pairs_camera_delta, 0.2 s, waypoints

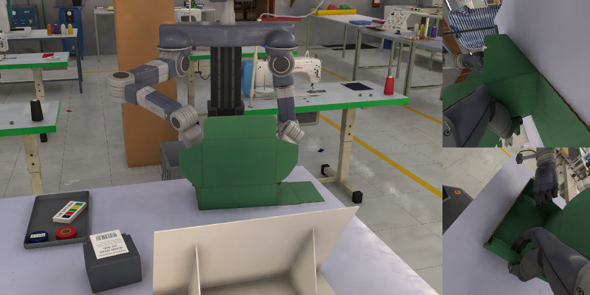R -68 120 1572, -29 92 28, 95 24 18, 25, tips 15 28 124, 24 67 125, 6 68 124, -10 41 58, -22 41 53. L 166 130 1572, 12 79 -60, 99 -5 14, 0, tips 18 -40 106, 20 -53 108, 6 -45 63, -10 -43 56, -22 -42 51. Base. Camera 732, 0 -93 -36

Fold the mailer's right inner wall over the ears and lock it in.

R: position x=+1 y=+1 z=+0 rotation rx=+0.1 ry=-0.1 rz=+0.0 grip=-14 thumb thumb_x=+0 thumb_y=+2 thumb_z=+0 index index_x=+0 index_y=+0 index_z=+0 middle middle_x=+0 middle_y=+0 middle_z=+0 ring ring_x=+0 ring_y=+1 ring_z=-2 little little_x=+0 little_y=+0 little_z=-1 | L: position x=-3 y=+8 z=-4 rotation rx=-3.7 ry=+1.3 rz=+0.0 thumb thumb_x=+1 thumb_y=-16 thumb_z=-11 index index_x=+2 index_y=+15 index_z=-11 middle middle_x=+0 middle_y=+1 middle_z=+0 ring ring_x=+0 ring_y=+1 ring_z=+0 little little_x=+1 little_y=+1 little_z=+0 | base forward=+0 left=+0 turn_left=+0.0
